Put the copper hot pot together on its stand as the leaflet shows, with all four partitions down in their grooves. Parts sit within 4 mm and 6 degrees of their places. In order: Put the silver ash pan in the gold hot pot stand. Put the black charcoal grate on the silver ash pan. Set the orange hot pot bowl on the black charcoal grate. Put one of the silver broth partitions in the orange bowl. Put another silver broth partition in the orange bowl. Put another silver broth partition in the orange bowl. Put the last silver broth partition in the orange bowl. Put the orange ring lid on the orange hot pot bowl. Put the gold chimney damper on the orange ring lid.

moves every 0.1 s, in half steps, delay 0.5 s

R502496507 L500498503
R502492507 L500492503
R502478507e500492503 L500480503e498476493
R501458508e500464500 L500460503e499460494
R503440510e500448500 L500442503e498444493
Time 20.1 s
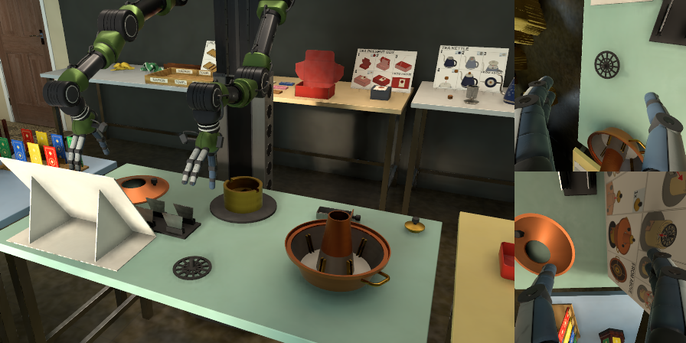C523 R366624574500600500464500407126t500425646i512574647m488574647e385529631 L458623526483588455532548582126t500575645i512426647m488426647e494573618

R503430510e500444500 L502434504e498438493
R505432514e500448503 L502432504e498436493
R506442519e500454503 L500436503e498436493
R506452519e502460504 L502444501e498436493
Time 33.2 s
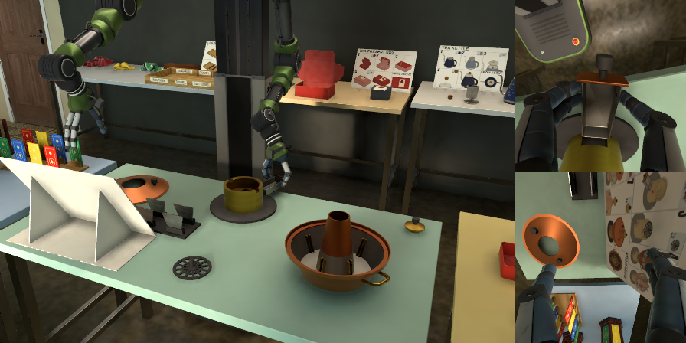C523 R366606574500600501464501407126t500425646i512574647m488574647e385512632 L515670629497600498575500434046t500532645i512469647m488469647e530572713

L473498473500500500500
L469498467
L467500463
L464498461499500502500
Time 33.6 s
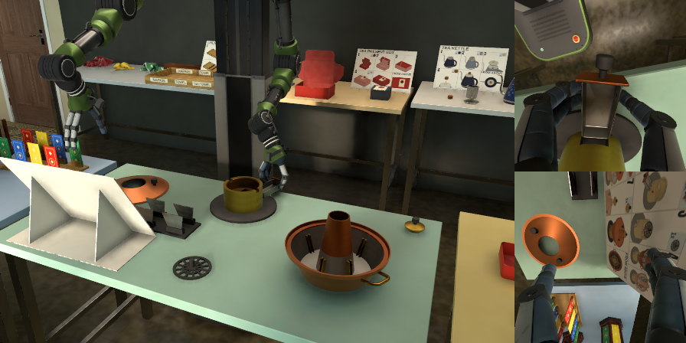C523 R366606574500600501464501407126t500425646i512574647m488574647e385512632 L512671625497600498575501434046t500532645i512469647m488469647e530573709

L466500462
L466498465499500502500
L473498470499500502500
L478500479499500502500
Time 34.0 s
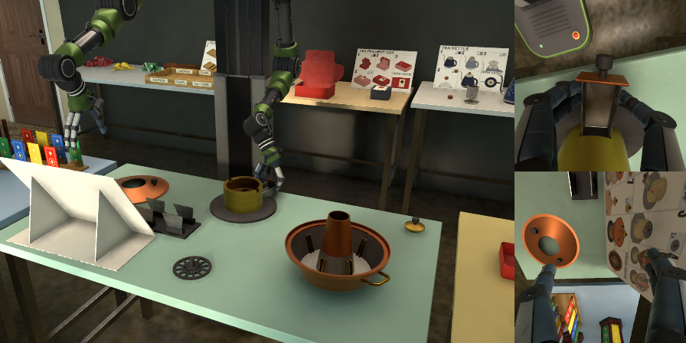C523 R366606574500600501464501407126t500425646i512574647m488574647e385512632 L507671619497600498575501434046t500532645i512469647m488469647e528576702

L485498487
hold
L498498499
hold
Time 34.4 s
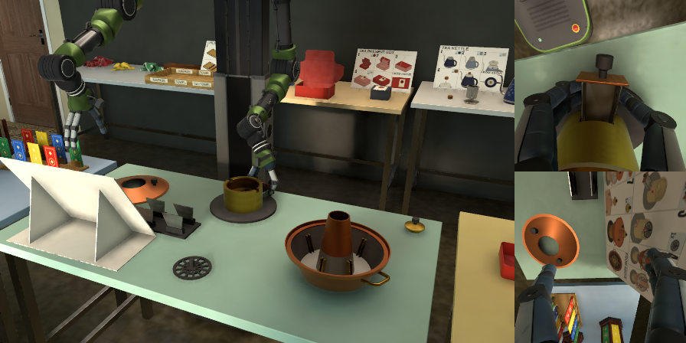C523 R366606574500600501464501407126t500425646i512574647m488574647e385512632 L502671614497600498575501434046t500532645i512469647m488469647e527577697

hold
hold
hold
L502500501
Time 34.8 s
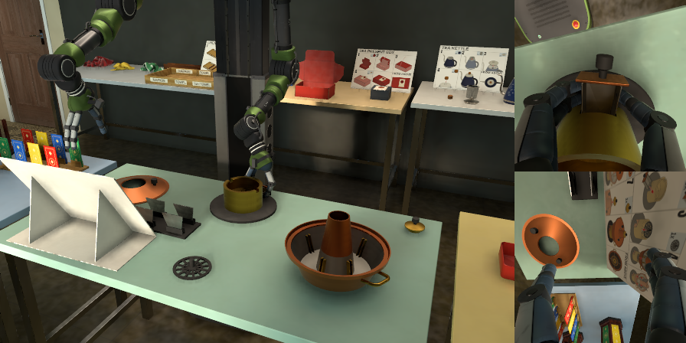C523 R366606574500600501464501407126t500425646i512574647m488574647e385512632 L500671611496600497575501434046t500532645i512469647m488469647e525578694

Lt500487497i500512497m500512497
hold
hold
Lt500493499i500506499m500506499
Lt500499500i500500501m500500501
Lt500501500i500498500m500498500
Lt500503500i500497500m500497500
Lt500504500i500496500m500496500
Lt500508500i500492500m500492500
Lt500510500i500490500m500490500
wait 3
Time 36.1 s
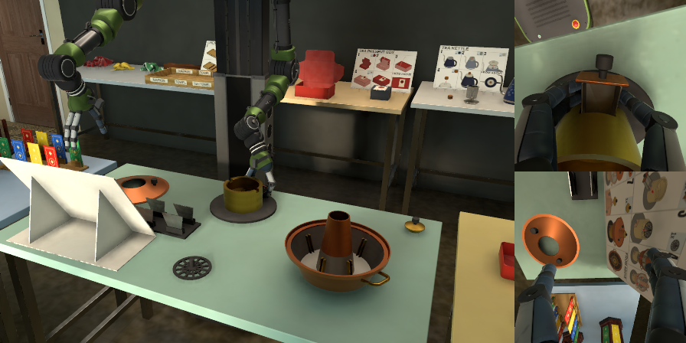C523 R366606574500600501464501407126t500425646i512574647m488574647e385512632 L500672611496600497575501434052t500535646i512466647m488466647e525578694

hold
hold
hold
hold
